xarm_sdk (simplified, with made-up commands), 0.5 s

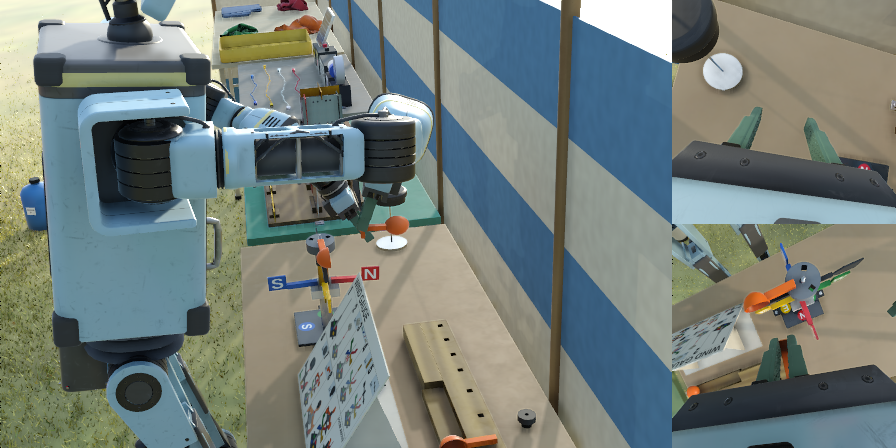R 390 34 972, -32 11 -94, 34 94 0, 11. L 477 308 825, 49 -10 -87, -17 -99 2, 60. Base. Camera -43 -1413 1644, 23 88 -41, 96 -28 -7
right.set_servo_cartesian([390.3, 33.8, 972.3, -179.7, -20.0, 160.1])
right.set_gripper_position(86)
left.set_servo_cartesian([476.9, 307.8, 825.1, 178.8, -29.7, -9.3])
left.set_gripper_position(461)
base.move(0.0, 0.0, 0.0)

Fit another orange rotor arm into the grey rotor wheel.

right.set_servo_cartesian([363.0, 81.2, 979.6, -179.7, -20.0, 181.6])
right.set_gripper_position(1)
left.set_servo_cartesian([476.9, 307.8, 825.0, 178.8, -29.7, -9.3])
